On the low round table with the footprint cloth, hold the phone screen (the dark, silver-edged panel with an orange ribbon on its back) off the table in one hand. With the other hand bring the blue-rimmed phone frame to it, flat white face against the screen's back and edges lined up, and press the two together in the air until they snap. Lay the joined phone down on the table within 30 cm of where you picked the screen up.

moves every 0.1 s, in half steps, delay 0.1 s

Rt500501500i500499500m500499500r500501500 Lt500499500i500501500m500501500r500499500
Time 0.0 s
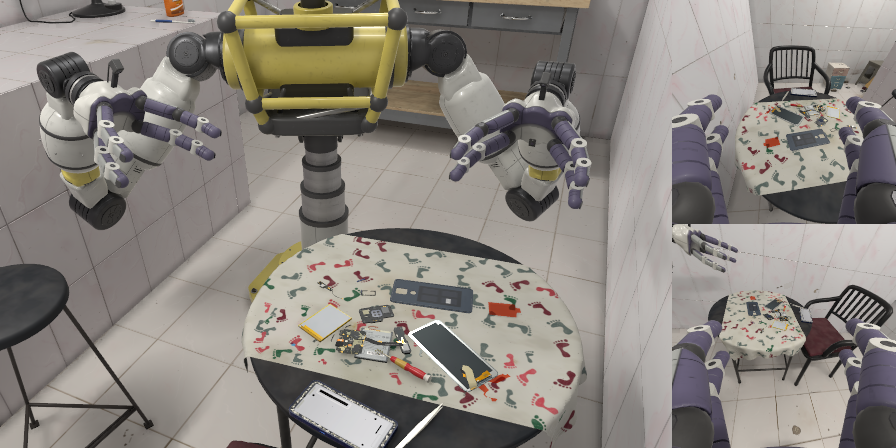C533 R412615500577533446448483416202t529383735i529616735m471616735r471384735e321695587 L586623483455528415411497546202t529617735i529383734m471383734r471617734e645705603

R513492487t500512500i500488500m500488500r500512500 L489496499502502503500t500488500i500512500m500512500r500488500
R532482467501500502500 L470492501507502509500i500512500m500512500r500488500
R550474444504500505500t500511500i500489500m500489500r500511500 L460490498514504514500t500489500i500511500m500511500r500489500
R562470430508502507500t500506499i500490499m500490499r500510499e510436397 L459488500518508519500t500494500i500511500m500511500r500489500
R568472422510502510500t500505500i500489500m500489500r500511500e523430387 L463488499522510521500t500495500i500511500m500511500r500489500
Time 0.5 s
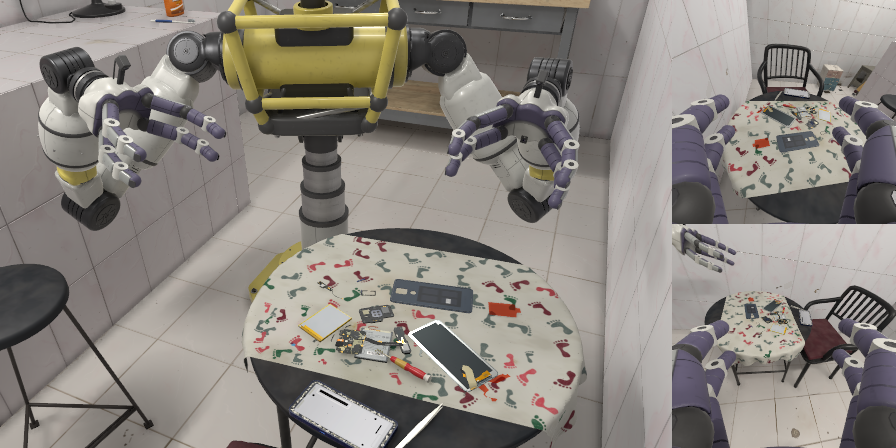C533 R421611490576537447449484416178t529397735i529601735m471602735r471398735e322686572 L579621483450530419413485548179t529603735i529398735m471398735r471602735e645702595

R575476417510502510500t500505500i500489500m500489500r500511500e535430387 L463488499522510524500t500495500i500511500m500511500r500489500
R573484416509502511500t500507500i500489500m500489500r500512500e543434399 L462488500520510522500t500493500i500511500m500511500r500489500
R574490413509504511500t500508500i500489500m500489500r500511500e550442409 L460490498520510522500t500492500i500511500m500511500r500489500
R571496413507504509500t500508500i500489500m500489500r500511500e556448419 L462490497520510522500t500492500i500511500m500511500r500489500
R571500413509504508500t500509500i500489500m500489500r500511500e559452427 L462490500522510524500t500492500i500511500m500511500r500489500
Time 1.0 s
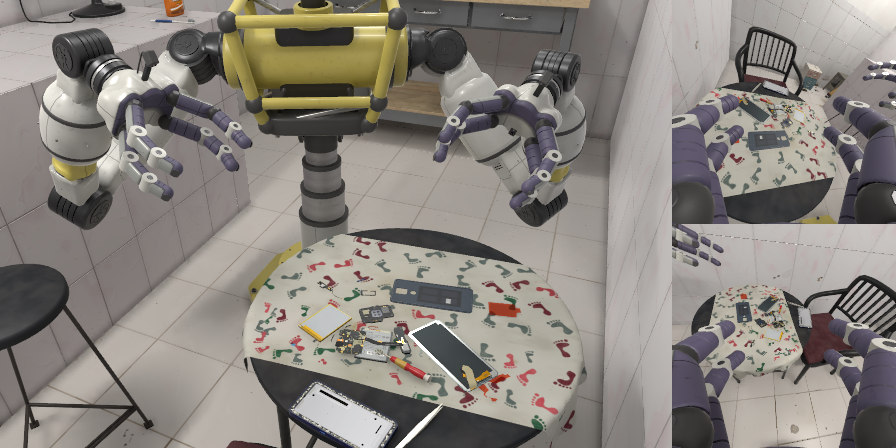C533 R440608468571550451450488415150t529408735i529584735m471584735r471416735e334668545 L568618483438534429423459548150t529592735i529416735m471416735r471584735e643698583

R571510410510504510500t500509500i500488500m500488500r500512500e562454433 L460492498522510524500t500492500i500512500m500512500r500489500
R571512413507504509500t500509500i500488500m500488500r500512500e562456440 L462490497520510522500t500491500i500512500m500512500r500488500
R570516411507506509500t500509500i500488500m500488500r500512500e563458444 L462490497519508523500t500491500i500512500m500512500r500488500
R570522411507506509500t500509500i500488500m500488500r500512500e567460449 L462492497520508525500t500490500i500512500m500512500r500488500
R567524414507504509500t500510500i500488500m500488500r500512500e566460455 L460492498520510525500t500490500i500512500m500512500r500488500
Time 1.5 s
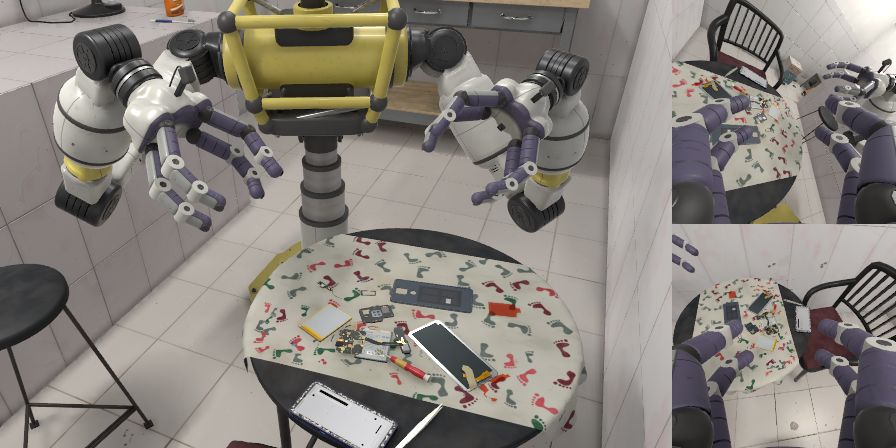C533 R458612445565562456449492414119t529423735i529567735m471567735r471434735e351655528 L557616483426532441438434543120t529578735i529433735m471433735r471567735e637698575

R568528412507504509500t500510500i500488500m500488500r500512500e569460458 L462490497520510522500t500490500i500512500m500512500r500488500
R568534412507506512500t500510500i500488500m500488500r500512500e568458461 L460492498520508522500t500491500i500512500m500512500r500488500
R565536415506506511500t500511500i500488500m500488500r500511500e569460465 L462492497520508522500t500489500i500512500m500512500r500488500
R563536416506506511500t500512500i500495500m500495500r500505500e570462469 L462492497519508523500t500488500i500505500m500505500r500495500
R562544414507506509500t500512500i500495500m500495500r500505500e572458471 L461494496519508523500t500488500i500505500m500505500r500495500
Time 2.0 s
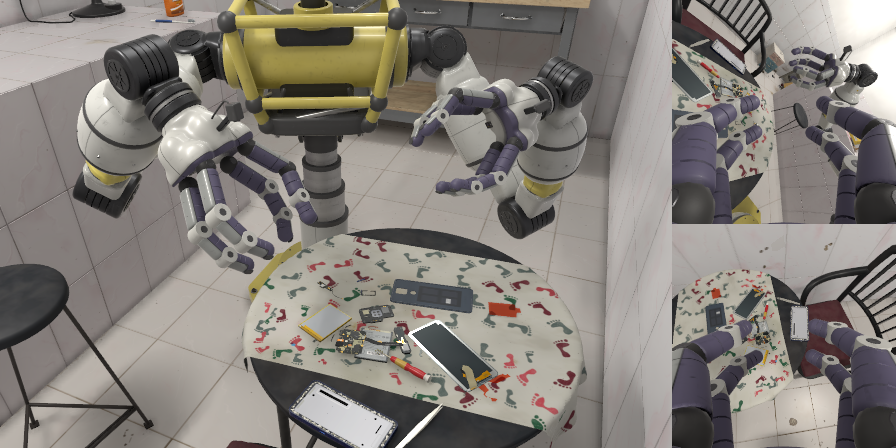C533 R475621422557573463449496414085t529439735i529550735m471550735r471450735e370641517 L546613482416526453456416532086t529562735i529450735m471450735r471551735e628699569

R562548417506506511500t500512500e574458474 L461494496520508525500t500488500i500504500m500504500r500496500
R561550416506506511500t500503500i500493499m500493499r500507499e578456479 L461492496522508524500t500499500i500502500m500502500r500498500
R562556420506506511500t500513497i500478495m500478495r500522495e582456481 L461494496520508522500t500492498i500515497m500515497r500485497
R558558423506506511500t500505499i500494499m500494499r500506499e586452485 L462494497520506522500t500495500i500501500m500501500r500499500
R555564425504506512500t500503500i500506501m500506501r500494501e589452490 L461496496520506522500t500488498i500514497m500514497r500486497
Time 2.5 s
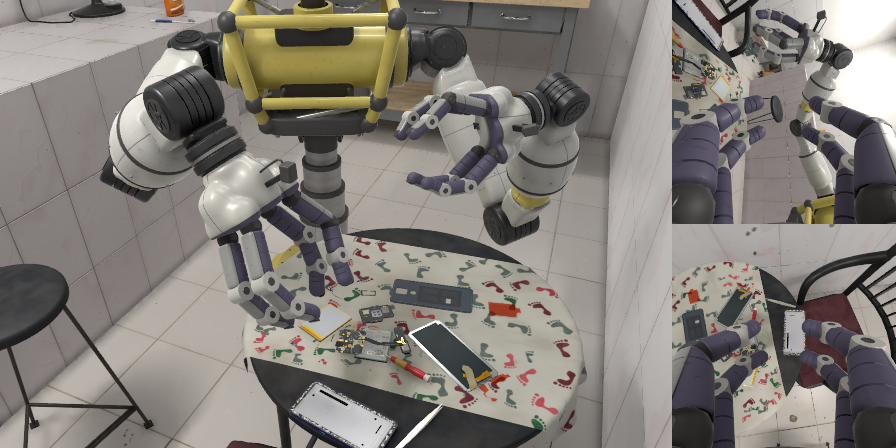C533 R491636402549582471448500414054t529455733i529535732m471535732r471465732e393626511 L535611482408516463477404516064t529549734i529460733m471460733r471541733e616703566

R552566430503506510500 L462496494517506522500t500498500i500494501m500494501r500506501
R544566439502506509500 L463498496516506520500
R535566451499506508500 L465500495515506519500t500503501e450520504
R527558466497506505500i500501500m500501500r500499500 L468498495512504516500e454516501
R515542480 L476498496507502509500
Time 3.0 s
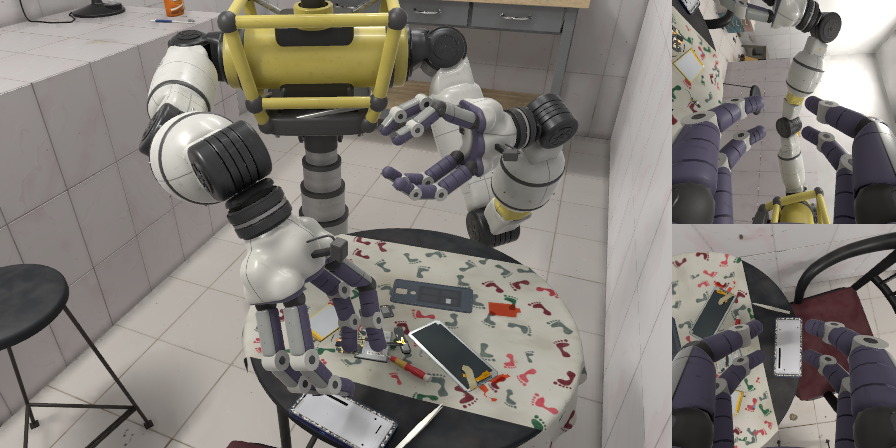C533 R502652388543587475447502415069t529453734i529548735m471548735r471452735e416612511 L526610481405504470495400502067t529547734i529454734m471454734r471546734e604708566

R506528488 L485500497
R503514495496502501500 L490500497
R503508498 L493500498500500500500
R502506499
hold
